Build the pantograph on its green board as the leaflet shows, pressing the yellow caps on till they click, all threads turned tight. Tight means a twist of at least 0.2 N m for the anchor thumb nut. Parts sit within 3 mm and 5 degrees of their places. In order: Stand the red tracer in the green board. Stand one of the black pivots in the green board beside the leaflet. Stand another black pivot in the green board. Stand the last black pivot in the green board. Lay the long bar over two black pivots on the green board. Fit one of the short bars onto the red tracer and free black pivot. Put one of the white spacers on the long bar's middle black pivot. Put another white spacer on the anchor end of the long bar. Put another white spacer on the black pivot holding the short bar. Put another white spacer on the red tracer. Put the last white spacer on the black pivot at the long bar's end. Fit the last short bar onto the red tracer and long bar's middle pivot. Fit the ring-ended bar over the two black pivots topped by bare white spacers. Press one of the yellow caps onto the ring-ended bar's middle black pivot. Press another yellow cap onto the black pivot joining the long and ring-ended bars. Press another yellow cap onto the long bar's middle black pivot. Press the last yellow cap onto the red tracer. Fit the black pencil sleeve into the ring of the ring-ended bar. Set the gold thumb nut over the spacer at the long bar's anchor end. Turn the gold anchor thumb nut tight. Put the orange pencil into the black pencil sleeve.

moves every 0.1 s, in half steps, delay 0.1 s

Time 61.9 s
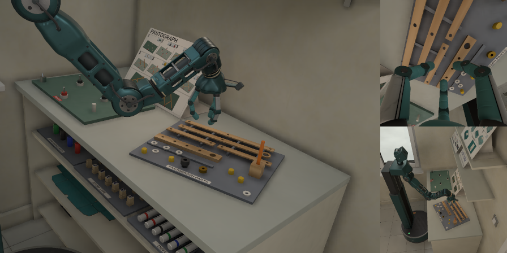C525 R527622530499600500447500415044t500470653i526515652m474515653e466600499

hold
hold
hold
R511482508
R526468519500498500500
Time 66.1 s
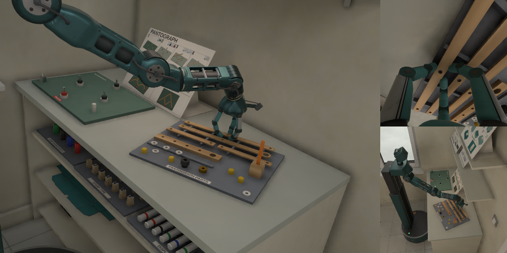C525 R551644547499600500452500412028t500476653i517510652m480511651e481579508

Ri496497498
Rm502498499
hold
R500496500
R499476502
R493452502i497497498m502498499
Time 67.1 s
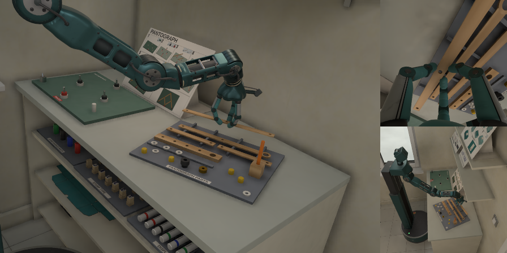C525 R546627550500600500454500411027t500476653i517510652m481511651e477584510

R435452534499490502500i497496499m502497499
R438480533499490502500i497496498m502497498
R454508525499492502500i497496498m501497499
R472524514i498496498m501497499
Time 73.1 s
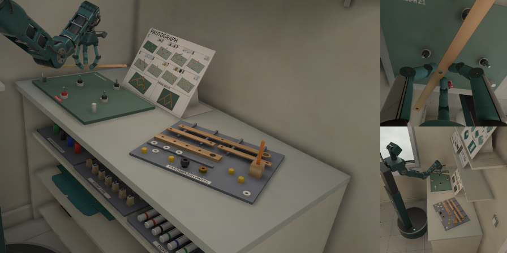C525 R404619629499600500535500406027t500476653i517510652m481511651e393590556

R470492530500528500500i497496498m501497499
R468524533500534500500i498496499m501496500
R470548530500532500500i498496499m501496499
R476560522500524500500i498496499m501496499
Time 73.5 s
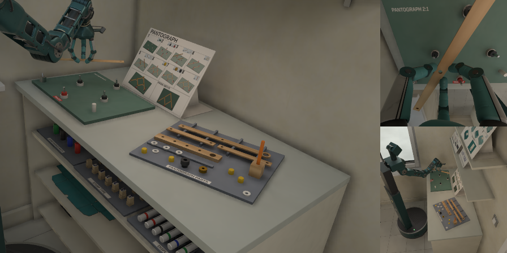C525 R397619636499600500512500401027t500476653i517510652m481511652e386588559

R485556514501516498500i497496499m501496499
R492540507501510498500i497496498m500497499
R498524503i497496498m500497499
R499514502i497496498m501497499
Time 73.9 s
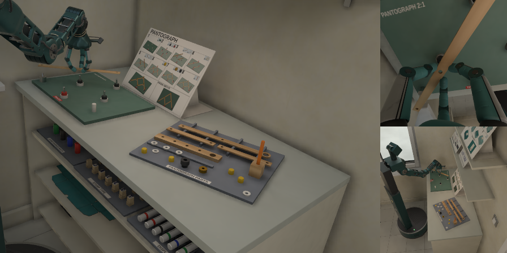C525 R395629639500600500502500400027t500476653i517510652m481511652e384589559

R500508500i498496498m501496499
Ri498496499m501496500
Ri498496499m501496500
Ri498496499m501496499
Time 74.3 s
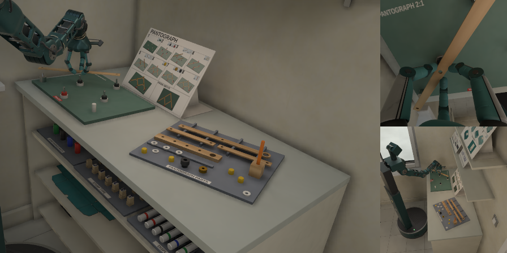C525 R394631639500600500501500400027t500476653i517510652m481511651e384590558

Ri497496499m501496499
Ri497496499m501496499
Ri497496498m501497499
R498502499i497496498m501497499
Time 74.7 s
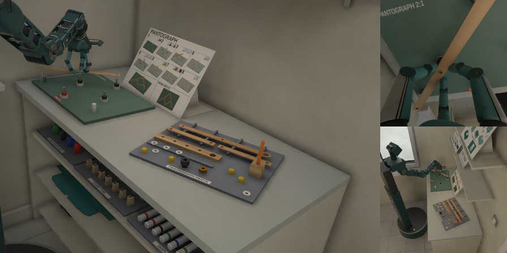C525 R395631639500600500501500400027t500476653i517510653m481511652e384590558

R498506499i497496498m501497499
R500510500i498496499m501496499
R500512500i498496499m501496499
R500512500i497496498m501497499
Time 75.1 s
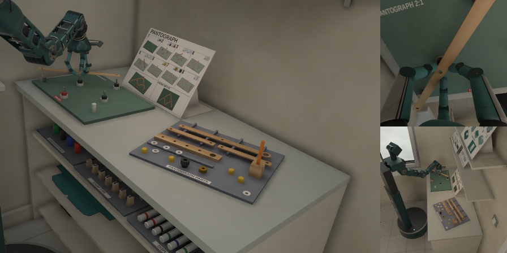C525 R394632639500600500501500400027t500476653i517510652m481511652e384590558

R500512500i497496498m501497499
R500510500i497496498m501497499
R500510500i498496498m501496499
R500510500i498496498m501496499
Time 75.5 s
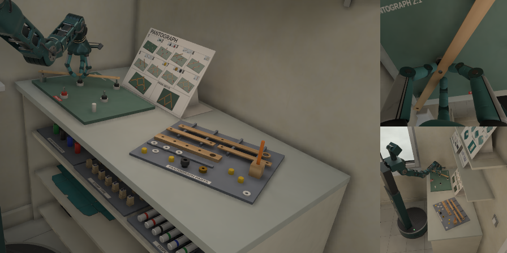C525 R394635639500600500501500400027t500476653i517510652m481511652e384590557

R500506500500498500500i497496499m501497499
R500504500i497496499m501497499
R500504500500504500500i497496499m501497499
R500504500i497496498m501497499
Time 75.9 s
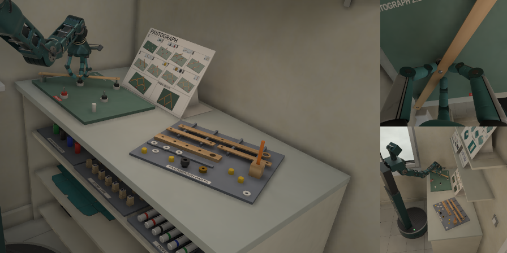C525 R394637639500600500502500400027t500476653i517510652m481511652e384591557

R500504500i497496498m501497499
R500506500500498500500i497496498m501497499
R500508500i498496498m501496499
R500510500i498496498m501497499
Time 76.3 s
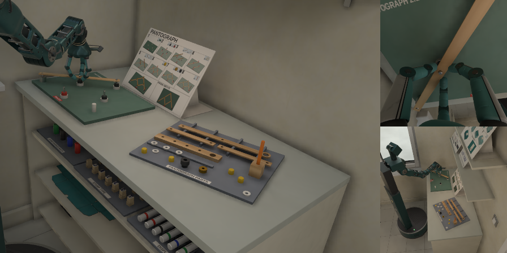C525 R394638639500600500501500400027t500476653i517510652m481511651e384591557

R500510500i498496498m500497499
R500510500i497496499m500497500
R500508500i497496499m501496499
Ri497496499m501496499
